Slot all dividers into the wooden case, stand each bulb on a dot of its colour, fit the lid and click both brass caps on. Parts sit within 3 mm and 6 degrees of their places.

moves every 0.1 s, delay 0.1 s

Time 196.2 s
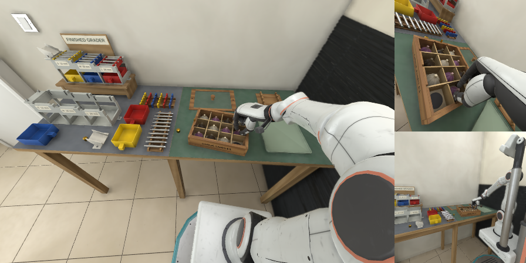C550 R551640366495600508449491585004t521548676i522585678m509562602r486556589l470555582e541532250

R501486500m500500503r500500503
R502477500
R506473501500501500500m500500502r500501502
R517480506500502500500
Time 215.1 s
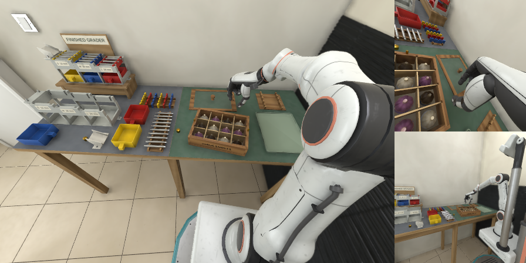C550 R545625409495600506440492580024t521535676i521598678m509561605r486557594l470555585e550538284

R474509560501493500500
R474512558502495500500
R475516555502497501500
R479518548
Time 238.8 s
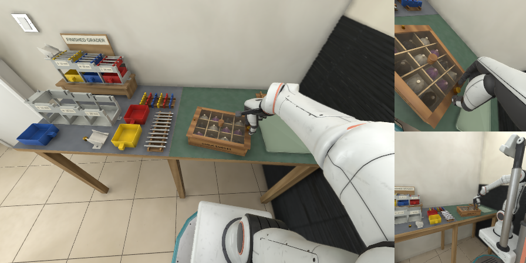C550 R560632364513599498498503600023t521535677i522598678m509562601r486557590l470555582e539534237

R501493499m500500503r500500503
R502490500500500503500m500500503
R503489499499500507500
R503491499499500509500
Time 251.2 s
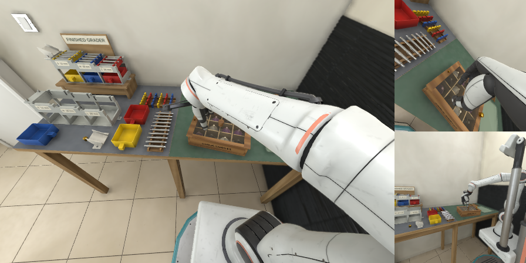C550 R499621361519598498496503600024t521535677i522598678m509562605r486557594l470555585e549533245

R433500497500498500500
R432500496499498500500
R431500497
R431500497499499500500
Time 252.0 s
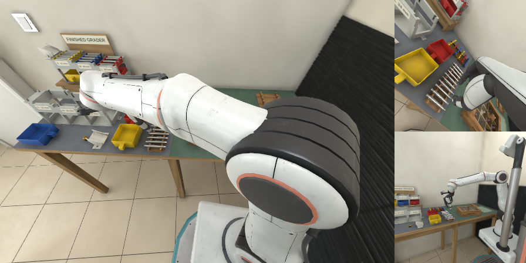C550 R440621358523597499493503600024t521535677i522598678m509562605r486557594l470555585e518537270

R432500497500499499500
R434500497
R438500497500499500500
R445500498500499500500
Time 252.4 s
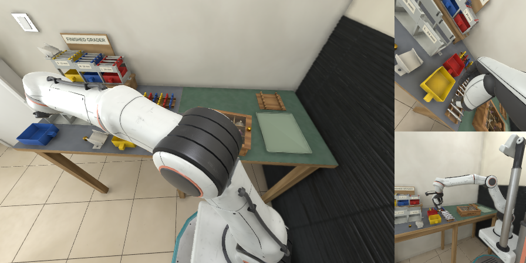C550 R411621356526597499492503600024t521535677i522598678m509562605r486557594l470555585e495550278

R454501498
R466504499500499500500
R482508500
R494510501
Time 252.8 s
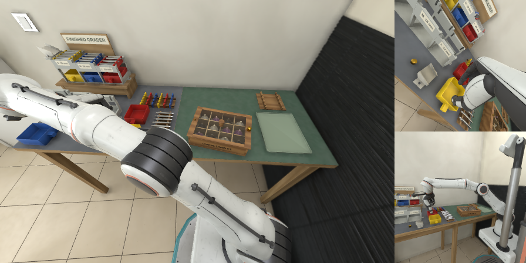C550 R395623355527596499491503600024t521535677i522598678m509562605r486557594l470555585e481564282

R500505501
hold
hold
hold
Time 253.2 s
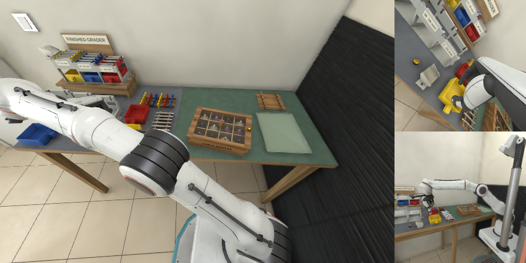C550 R395625355526596499491503600024t521535677i522598678m509562605r486557594l470555585e481564282

hold
hold
R502498500
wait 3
B500502500
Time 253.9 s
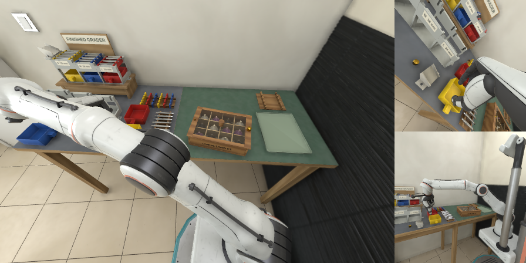C550 R395625356526596499491503600024t521535677i522598678m509562605r486557594l470555585e482563282

B498512500
B494527500
B491542500
B490551500
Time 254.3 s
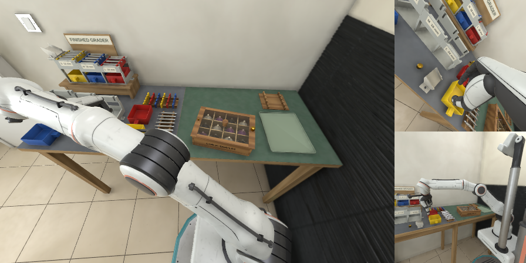C550 R392623359526597500489503599024t521535677i522598678m509562605r486557594l470555585e479561286

B490555499
B490552499
B491544500
B493531500
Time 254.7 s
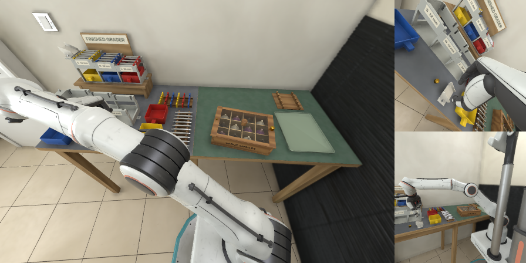C551 R389620355527596499491503600024t521535677i522598678m509562605r486557594l470555585e476558281

R503498500 B497515500
hold
hold
hold
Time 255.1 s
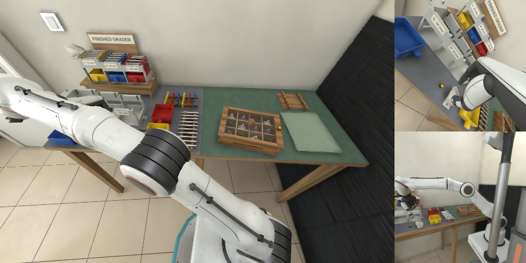C551 R395627360526596499492503600024t521535677i522598678m509562605r486557594l470555585e480566284

hold
hold
hold
hold
R502503502500500502500
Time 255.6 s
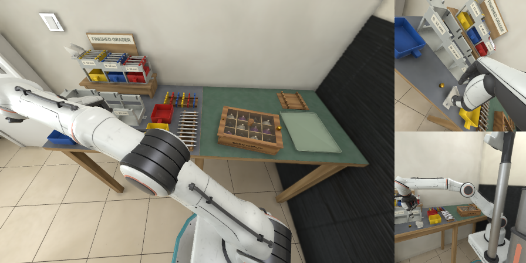C551 R394628360526596499492503600024t521535677i522598678m509562605r486557594l470555585e479566284

R502508505500500504500
R503515509499500507500
R503520512499499510500
R503519509499500509500
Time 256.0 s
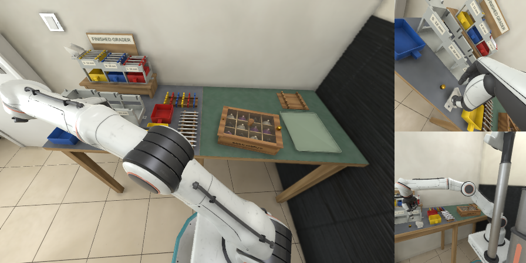C551 R394633363519598498492503600024t521535677i522598678m509562605r486557594l470555585e483563285

R502513505499500506500
R501505501
hold
R501499499
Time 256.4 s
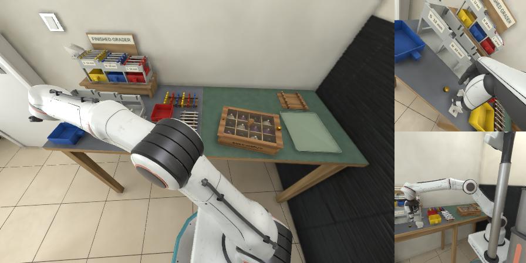C551 R394638365512599497491504600024t521535677i522598678m509562605r486557594l470555585e485561286

hold
hold
hold
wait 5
R499505500
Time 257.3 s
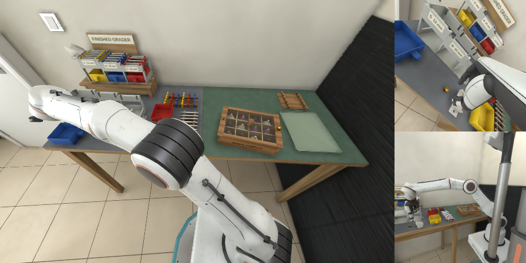C551 R394638365512599497491504600024t521535677i522598678m509562605r486557594l470555585e485561286

R497511501
R494521502501500500500
R492526503
R494525502
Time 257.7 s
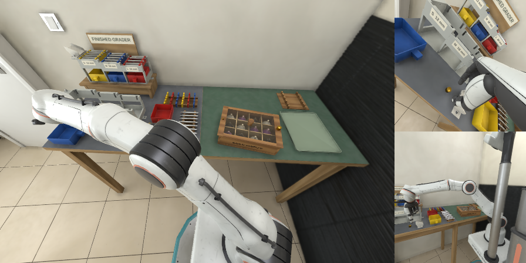C551 R392645365513599498491503600024t521535677i522598678m509562605r486557594l470555585e482565287

R497519501
R499514500
R500511499
R501505499
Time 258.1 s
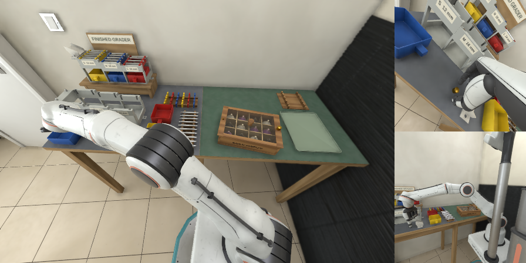C551 R390653366512599498491503600024t521535677i522598678m509562605r486557594l470555585e480567288

R502503499
hold
Rt500503500i500498500
Rt500506500i500496500
